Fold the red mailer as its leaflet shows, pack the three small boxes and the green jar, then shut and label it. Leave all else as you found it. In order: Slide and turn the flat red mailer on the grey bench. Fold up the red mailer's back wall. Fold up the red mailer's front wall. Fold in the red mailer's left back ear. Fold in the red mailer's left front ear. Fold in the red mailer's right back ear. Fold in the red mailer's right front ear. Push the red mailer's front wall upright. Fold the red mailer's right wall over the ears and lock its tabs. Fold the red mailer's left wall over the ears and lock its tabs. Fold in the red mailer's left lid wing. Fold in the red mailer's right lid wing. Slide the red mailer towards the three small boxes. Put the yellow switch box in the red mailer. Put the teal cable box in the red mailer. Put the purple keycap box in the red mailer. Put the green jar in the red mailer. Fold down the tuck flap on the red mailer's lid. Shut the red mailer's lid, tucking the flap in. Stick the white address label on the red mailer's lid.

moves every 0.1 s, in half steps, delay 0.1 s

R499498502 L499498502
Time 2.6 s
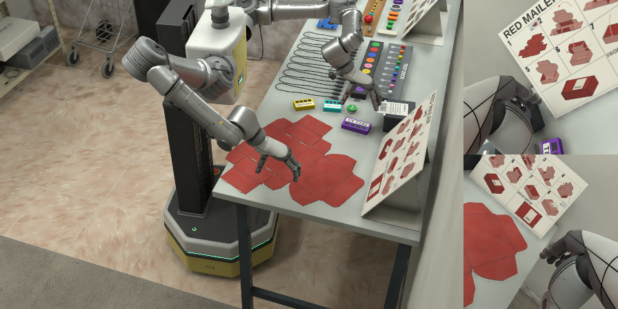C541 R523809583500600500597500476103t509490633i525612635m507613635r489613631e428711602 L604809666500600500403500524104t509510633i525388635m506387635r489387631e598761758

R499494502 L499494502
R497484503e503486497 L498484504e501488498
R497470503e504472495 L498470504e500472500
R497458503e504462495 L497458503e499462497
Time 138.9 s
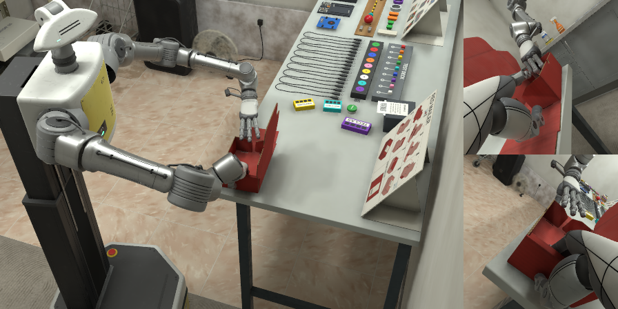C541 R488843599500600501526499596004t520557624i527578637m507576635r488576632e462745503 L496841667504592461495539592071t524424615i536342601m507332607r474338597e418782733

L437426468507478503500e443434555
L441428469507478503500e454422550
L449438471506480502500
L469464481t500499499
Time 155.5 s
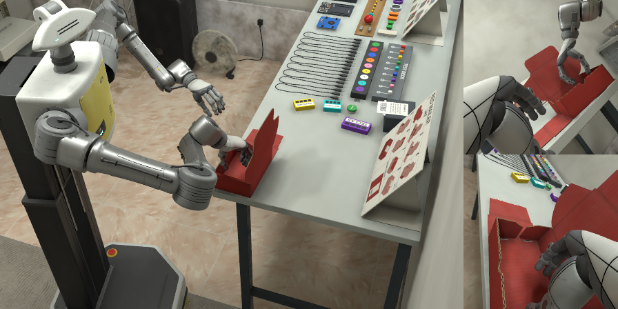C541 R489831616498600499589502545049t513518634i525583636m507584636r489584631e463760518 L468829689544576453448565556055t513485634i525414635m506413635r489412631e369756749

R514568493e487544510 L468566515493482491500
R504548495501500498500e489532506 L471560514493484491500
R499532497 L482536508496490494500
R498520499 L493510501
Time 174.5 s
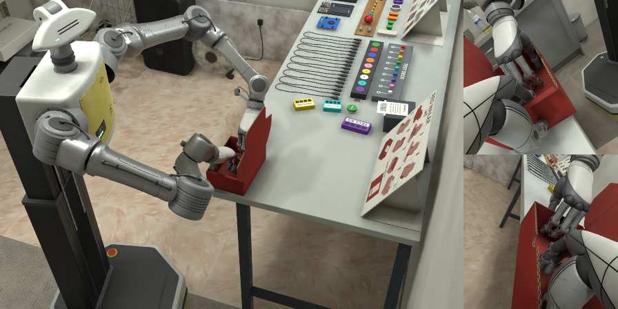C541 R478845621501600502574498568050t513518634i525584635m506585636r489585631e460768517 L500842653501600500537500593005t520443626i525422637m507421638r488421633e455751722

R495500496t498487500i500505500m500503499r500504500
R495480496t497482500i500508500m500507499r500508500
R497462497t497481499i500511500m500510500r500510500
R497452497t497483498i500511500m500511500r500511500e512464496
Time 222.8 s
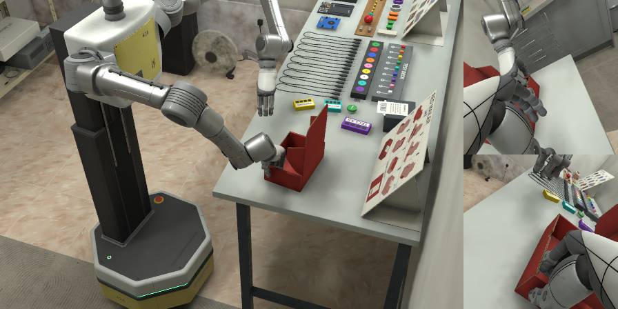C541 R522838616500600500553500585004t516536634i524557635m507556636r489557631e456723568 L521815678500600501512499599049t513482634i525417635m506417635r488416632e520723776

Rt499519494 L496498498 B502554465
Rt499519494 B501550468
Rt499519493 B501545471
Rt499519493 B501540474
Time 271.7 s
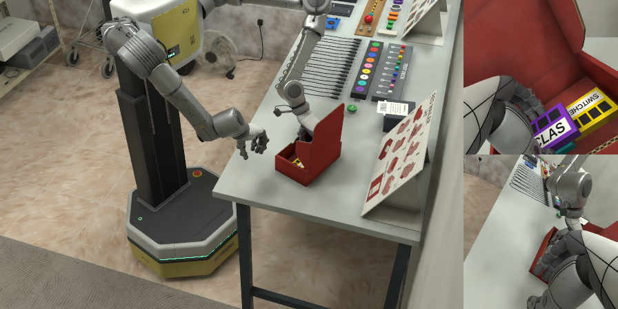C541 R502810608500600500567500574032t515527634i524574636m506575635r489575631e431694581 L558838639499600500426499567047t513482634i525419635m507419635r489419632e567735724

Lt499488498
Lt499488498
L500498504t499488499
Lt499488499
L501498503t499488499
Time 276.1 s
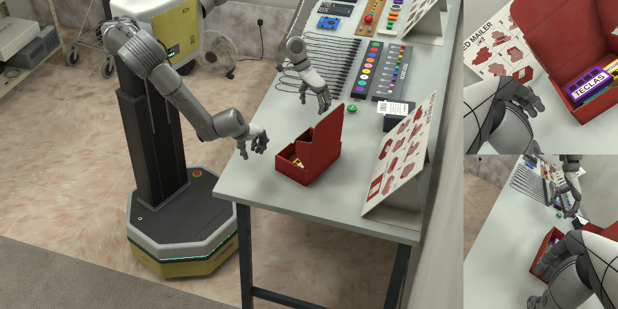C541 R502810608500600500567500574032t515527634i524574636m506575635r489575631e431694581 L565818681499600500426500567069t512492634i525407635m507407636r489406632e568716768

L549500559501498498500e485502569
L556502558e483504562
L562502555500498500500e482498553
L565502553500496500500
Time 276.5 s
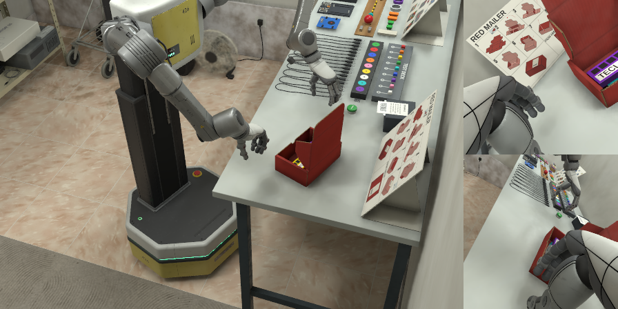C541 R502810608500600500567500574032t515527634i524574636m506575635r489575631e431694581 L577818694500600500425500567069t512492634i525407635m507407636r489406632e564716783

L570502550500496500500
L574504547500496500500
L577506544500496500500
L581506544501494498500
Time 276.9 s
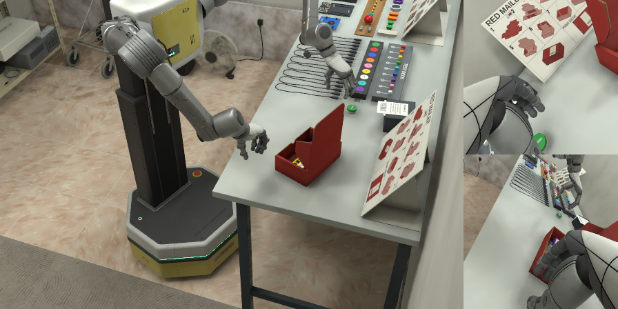C541 R502810608500600500567500574032t515527634i524574636m506575635r489575631e431694581 L597820706499600500423499564069t512492634i525407635m507407636r489406632e561715790

L585506541501494498500e502500496
L580506537501494498500e505498487
L549500522e505500489
Le503502493
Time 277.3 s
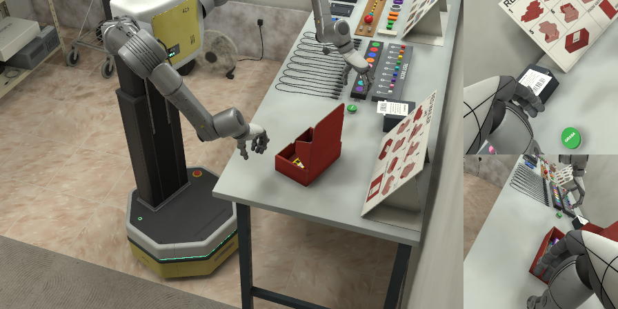C541 R503810608500600500567500574032t515527634i524574636m506575635r489575631e431694581 L610821712499600500421499562069t512492634i525407635m507407636r489406632e561715790

L497496501
hold
hold
hold
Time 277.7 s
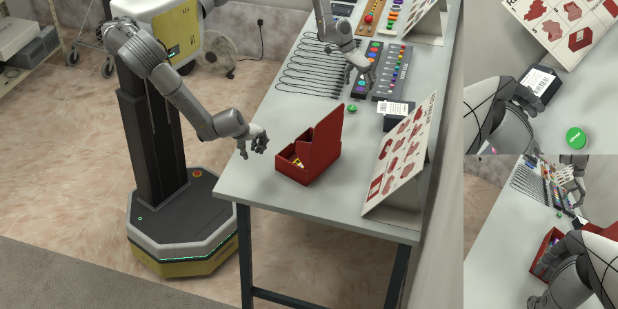C541 R502810608500600500567500574032t515527634i524574636m506575635r489575631e431694581 L611821712500600500421500562069t512492634i525407635m507407636r489406632e561715790

L496500498
L494500498
hold
hold
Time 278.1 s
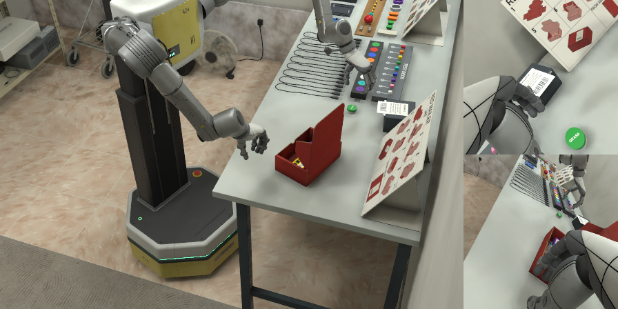C541 R502810608500600500567500574032t515527634i524574636m506575635r489575631e431694581 L610822712500600500421500562069t512492634i525407635m507407636r489406632e561715790

hold
L483526484t500497500i500504500m500504500r500503500
L471556471t501496500i500505500m500505500r500505500
L478566476i500505500m500505500
L490564492t501496500i500503500r500504500
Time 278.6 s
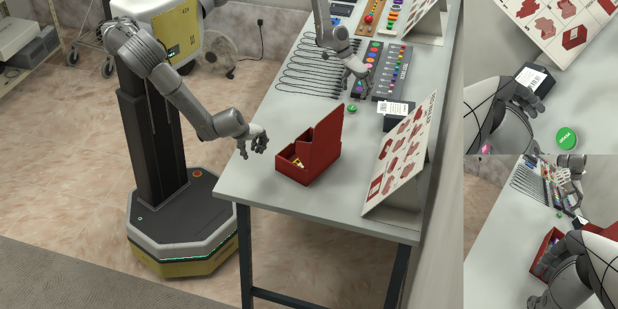C541 R502810608500600500567500574032t515527634i524574636m506575635r489575631e431694581 L607830708500600501421499562062t512489634i525411635m507411636r489410632e564723786

L496554500t500497500i500502500
L497542503t501489499i500507500m500504499
L496532500t500499500i500501500m500501500
L498524499i500499500
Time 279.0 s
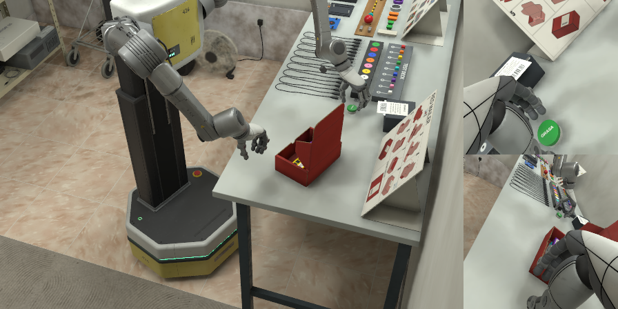C541 R503810608500600500567500574032t515527634i524574636m506575635r489575631e431694581 L606842708500600501421499562051t513482634i525416635m507414635r489412632e565732785

L498512499m500498500
hold
hold
hold
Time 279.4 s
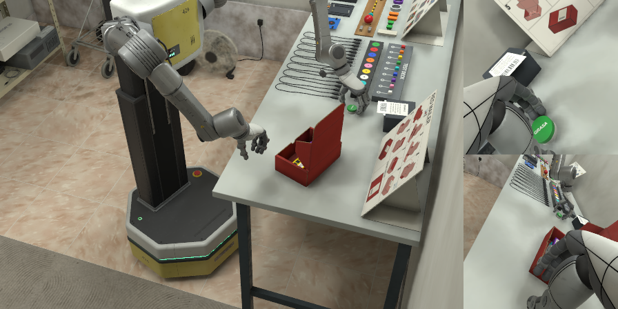C541 R503810608500600500567500574032t515527634i524574636m506575635r489575631e431694581 L607844708500600500421500562056t513485634i525413635m507412635r489412632e565733785

hold
hold
hold
L497496501
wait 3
Lt501496500i500504500m500503500r500504500
Lt501494500i500505500m500505500r500505500
Li500505500r500505500
Lt501495500i500505500m500505500r500505500
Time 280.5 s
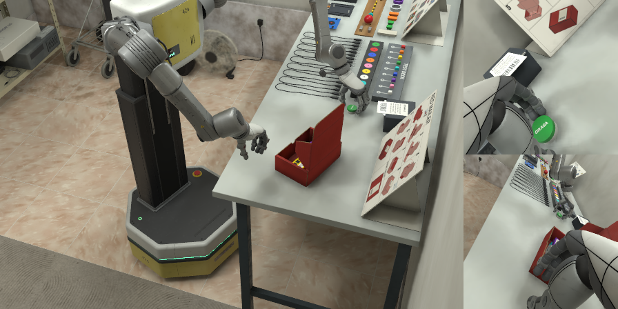C541 R502810608500600500567500574032t515527634i524574636m506575635r489575631e431694581 L607844708500600500421500562047t513481634i525418635m507417635r489417632e565733785

Lt501496500i500505500m500505500r500506500
Lt501496500i500505500m500505500r500506500
Lt501496500i500505500m500505500r500506500
Lt501496500i500505500m500505500r500506500
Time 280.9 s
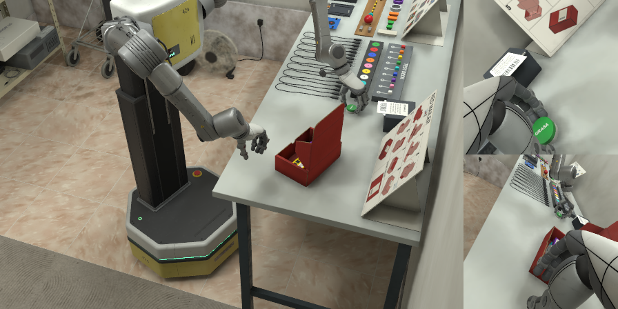C541 R502810608500600500567500574032t515527634i524574636m506575635r489575631e431694581 L607844708500600500421500562037t514476634i525423635m507423635r489424632e565733785

Lt501496500i500505500m500504500r500506500
Lt500499500i500501500m499500500
Lt500495499i500502499
Lt501490498i499504499m500501500
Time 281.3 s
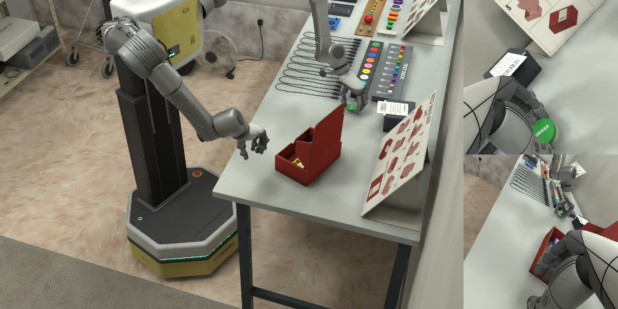C541 R502810608500600500567500574032t515527634i524574636m506575635r489575631e431694581 L606844708500600500421500562035t514476634i525425636m506424635r489430632e565733785

Lt501487497i499507498m500503499
Lt501489498
Lt501489498i499509498m500505499r500501500
Lt501489498
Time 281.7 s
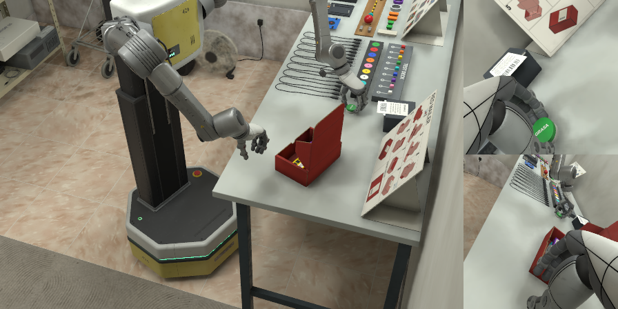C541 R502810608500600500567500574032t515527634i524574636m506575635r489575631e431694581 L607844708500600500421500562033t515474634i525425635m506424635r489430632e565733785

Lt501489498
Lt501488498i499508499
Lt501488498
L498482499t501488498m500503499
L498454499t501488497
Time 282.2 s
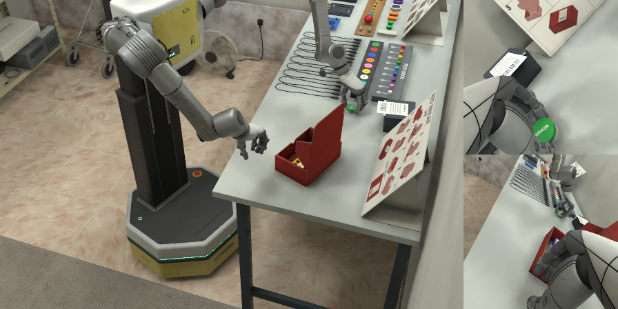C541 R503810608500600500567500574032t515527634i524574636m506575635r489575631e431694581 L607841708500600501421500562033t514474634i525425636m506425636r489431632e565732785

L493432501t501488497e497446503
L487426505t501488497
L481430505t500489498m500504499
L474438506t500489498
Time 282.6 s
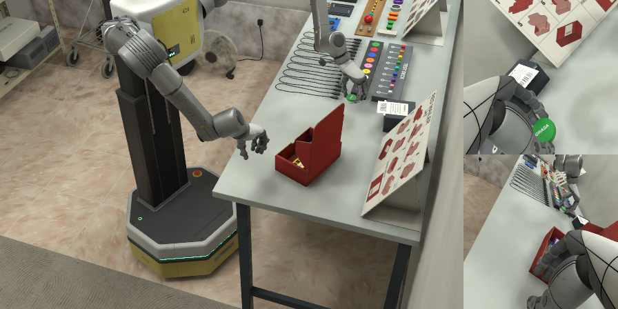C541 R502810608500600500567500574032t515527634i524574636m506575635r489575631e431694581 L604826709500600500421500562033t515474634i525425636m506424636r489431632e562720789

L466452503t500489498
L458468496t501488498
L447478482499502502500t501488498
L434482466499504502500t500488498e506490485
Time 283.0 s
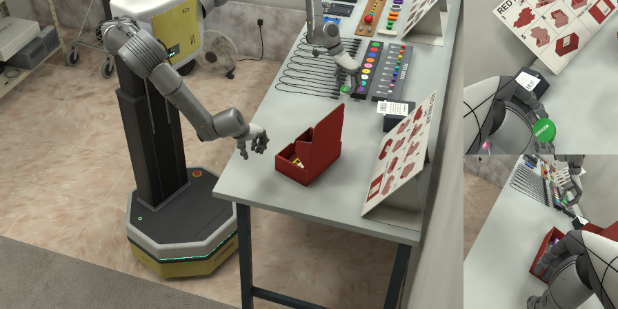C541 R502810608500600500567500574032t515527634i524574636m506575635r489575631e431694581 L594820707500600500422500562033t514474634i525425636m506425636r489431632e560716792

L423482451500504500500t500488498e514492467
L417484440502504501500t500488497
L415488433502506501500t500488497
L417490429500506500500t500488497
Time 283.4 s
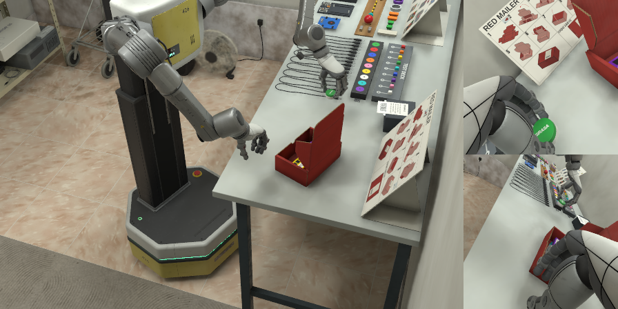C541 R502810608500600500567500574032t515527634i524574636m506575635r489575631e431694581 L579817695500600501424499565033t514474634i525425636m506425636r489431632e564715784

L422492427t500489498e527512424
L430494428500502500500t500489498e525508413
L441496428500504500500t500489498
L449498429t500488498
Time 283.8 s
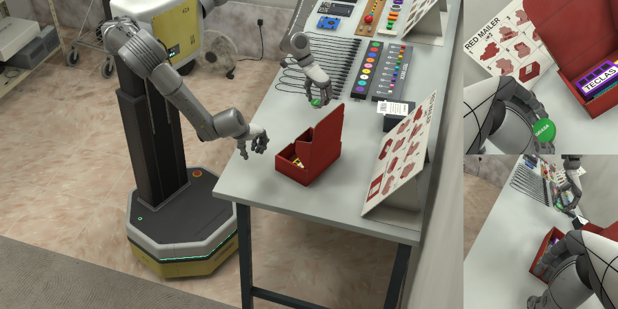C541 R502810608500600500567500574032t515527634i524574636m506575635r489575631e431694581 L564816679500600500425499567033t514474634i525425636m506425636r489431632e569718768

L453498429t500488498
L454498427t500488497e508508406
L457500426t500488497
L458500424t500488497
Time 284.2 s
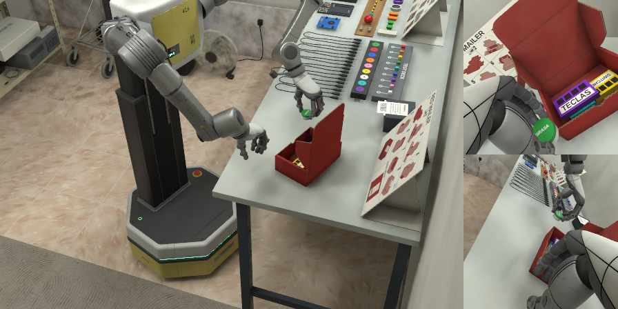C541 R502810608500600500567500574032t515527634i524574636m506575635r489575631e431694581 L553817661499600501426499567033t514474634i525425636m506425636r489431632e570720748

L459502421t500489498e493514406
L462502419498502499500t500489498e487510406
L465504417t500489498e483512409
L468506415t500488498
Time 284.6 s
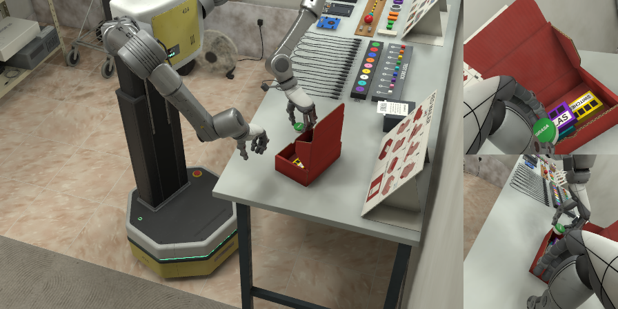C541 R502810608500600500567500574032t515527634i524574636m506575635r489575631e431694581 L546818645500600500426500567033t514474634i525426636m506425636r489431632e568723728

L477504434t500488498i500507498
L488502471t500488498
L497498497t500488497
Lt500488497
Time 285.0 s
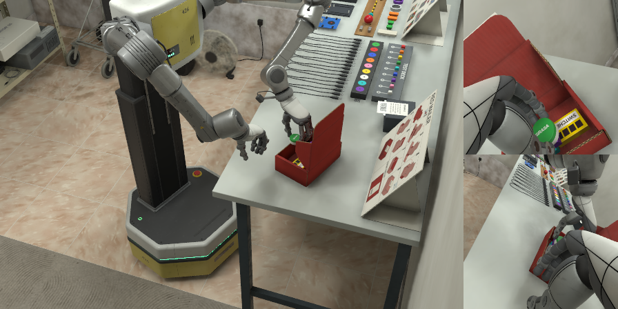C541 R502810608500600500567500574032t515527634i524574636m506575635r489575631e431694581 L543819636500600500426500567033t514474634i526426636m506425636r489431632e566725720

Lt500488497
Lt500489497
Lt500489497
L501500503t500489497
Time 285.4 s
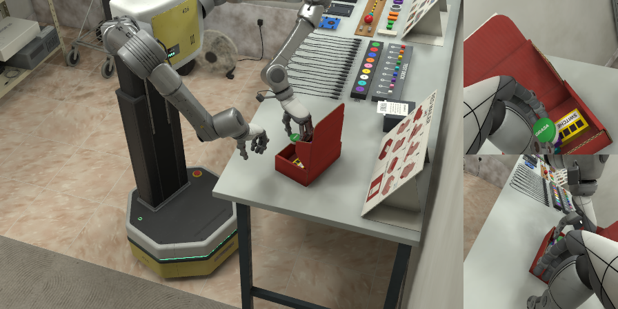C541 R502810608500600500567500574032t515527634i524574636m506575635r489575631e431694581 L543819636500600500426500567033t515474634i526426636m506425636r489431632e566725720

Lt500489498
Lt500489498
Lt500489498
Lt500488498
L502502496t500488498
